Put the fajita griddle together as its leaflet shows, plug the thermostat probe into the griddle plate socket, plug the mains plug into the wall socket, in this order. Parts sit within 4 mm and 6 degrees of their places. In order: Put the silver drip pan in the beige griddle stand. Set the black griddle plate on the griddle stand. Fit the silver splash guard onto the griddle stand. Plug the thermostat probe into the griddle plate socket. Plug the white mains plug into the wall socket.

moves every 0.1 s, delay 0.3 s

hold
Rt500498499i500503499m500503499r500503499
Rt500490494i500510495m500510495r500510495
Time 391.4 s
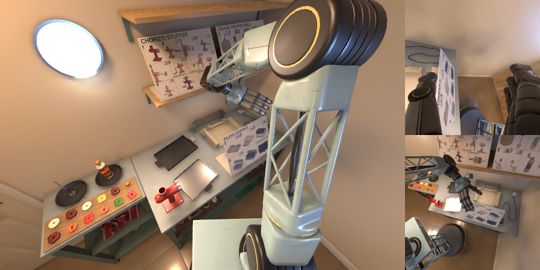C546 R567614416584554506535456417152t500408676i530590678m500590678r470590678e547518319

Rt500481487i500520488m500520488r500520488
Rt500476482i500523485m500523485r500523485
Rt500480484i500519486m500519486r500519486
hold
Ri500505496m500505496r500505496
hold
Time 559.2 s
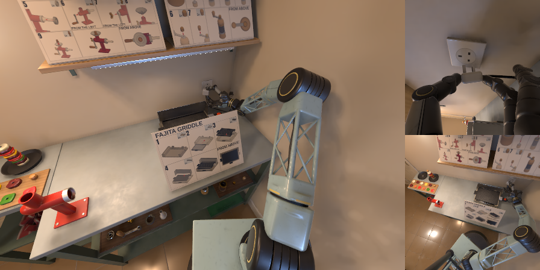C546 R510640489421497561503600508044t500464675i530596676m500532678r470595676e583564364

R502500504500501500500
R503500504500502500500
R503499504500503500500
R502499504500504500500
R502499505500505500500
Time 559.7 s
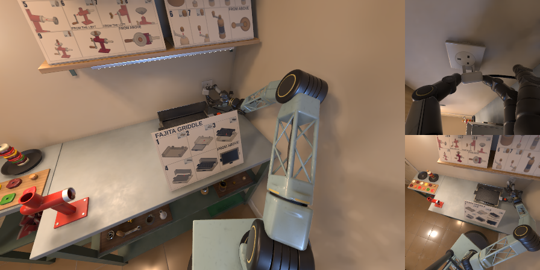C546 R511640492420497560503600509044t500464675i530596676m500532678r470595676e582566365

R502499505500505500500
R502499505500505500500
R501499505500505500500
R501499505500506501500
R501499505500507501500
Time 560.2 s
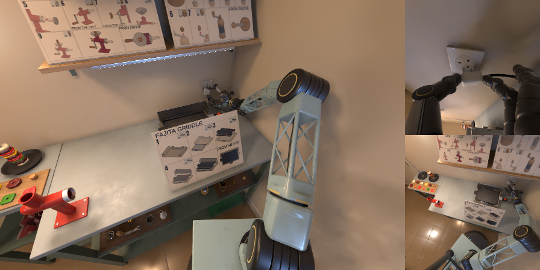C546 R513640493424498565504600508044t500464675i530596676m500532678r470595676e583564364

R501499505500507500500
R501499504500505500500
R500499503500504500500
hold
hold
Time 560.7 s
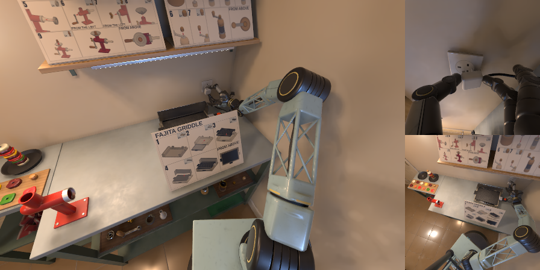C546 R514640495430497571504600508044t500464675i530596676m500532677r470595676e582563363

R499499503
hold
hold
hold
hold
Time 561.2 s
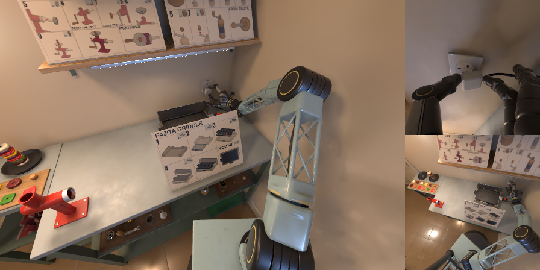C546 R514640495432497573505600508045t500465675i530596676m500532677r470595676e582562363

R499499501t500510498i500501499m500484496r500502499
R500499500t500518495i500503498m500472491r500504498
R500500499t500524492i500502499m500464486r500503498
R501500497500500500500i500501500m500463486r500500499
R503499495498500499500t500524493i500498501r500498501
R505497492496500499500
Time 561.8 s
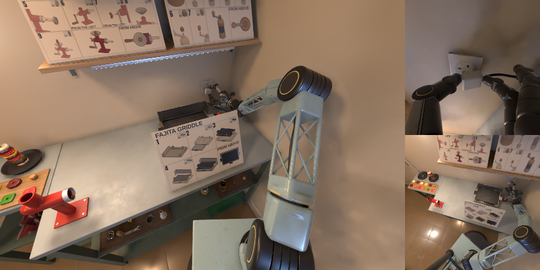C546 R515639495432497573505600508044t500465675i530597675m500532677r470597675e582562363

R506493490493499498500r500498501
R507491489491499497500
R507489491489499496500
R505489495488499496500
R503489499488499496500
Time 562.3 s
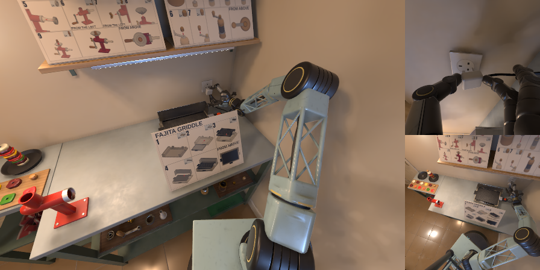C546 R517638491432504573507600501043t500465675i530596676m500532677r470595676e582558359

R503491499489499496500
R502494499493499497500
R502497500496500498500
hold
hold
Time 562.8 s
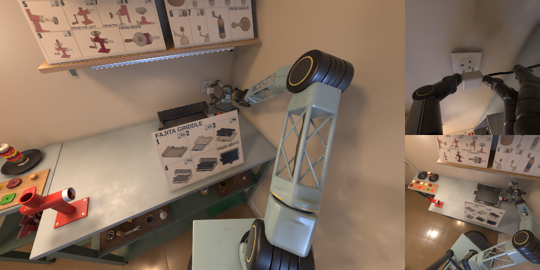C546 R519634489432522569513597482043t500465675i530596676m500532678r470594676e580547352

hold
hold
R499499501500499500500
R499499503499497500500
R498499505499497500500
R498499506499497500500
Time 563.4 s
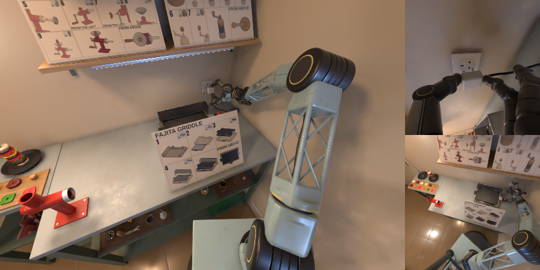C546 R519634489432525569514597480043t500465675i530596676m500532678r470594676e579546351

R497499506499497500500
R498498506498496500500
R498499505
R498499505
R498500505
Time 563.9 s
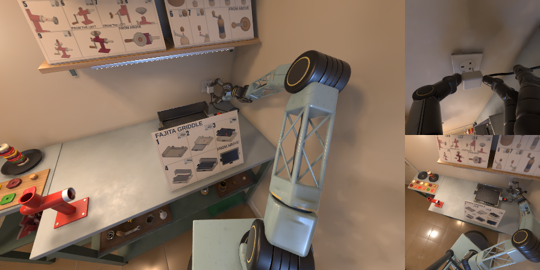C546 R518633491429526565516596479043t500466675i530596676m500532678r470594676e579548353

R499500505
R499500504
R499500504
R498499504
R498499504
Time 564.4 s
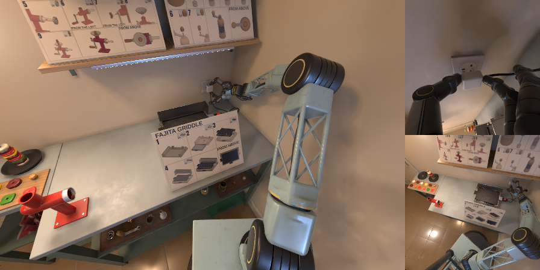C546 R517633494427527563516596478043t500466675i530596676m500532678r470594676e578550355

R498499504
R498499505
R498500504
hold
hold
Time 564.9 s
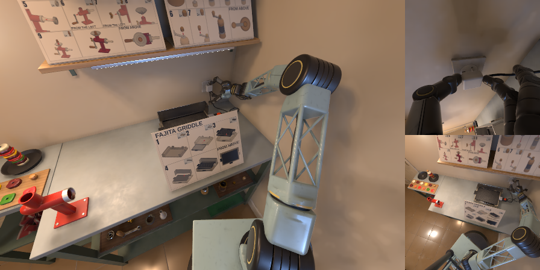C546 R516633496427527563516596478044t500466675i530596676m500533678r470594676e577551356

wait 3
R499499501
R498499503
R498500504
R498500505
R497500505
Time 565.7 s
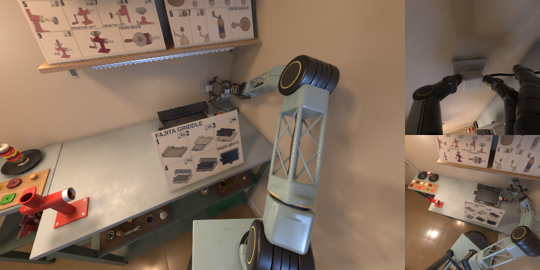C546 R516633497427527563516596478044t500466675i530596676m500533678r470594676e577552357

R497500506
R497500507
R496500508
R496500509
R495501510
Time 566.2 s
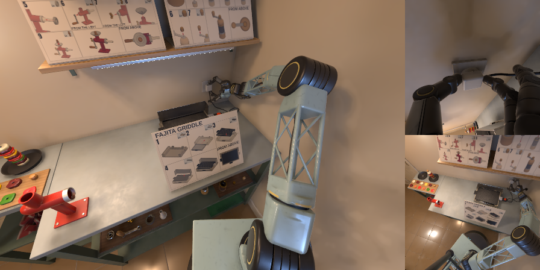C546 R516633498427527563516596478043t500467675i530596676m500533678r470594676e576553358

R495501510
R496501510
hold
hold
R498501504
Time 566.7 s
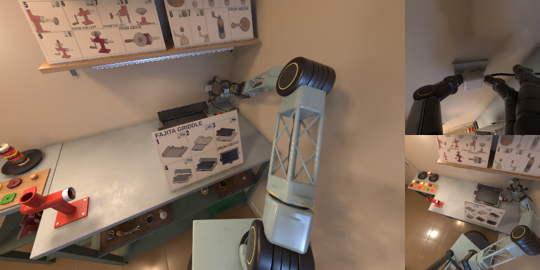C546 R515633499427527563516596478043t500469674i530596676m500536678r470594676e576554359

R501501499500500500500i500499500
R501500498t500512497i500507497m500470491r500508496
R501500498t500499500i500517491m500490497r500517491
Rt500490501i500526484m500505500r500523487
Rt500489501i500522485m500508500r500517489
Rt500489501m500509500r500514489
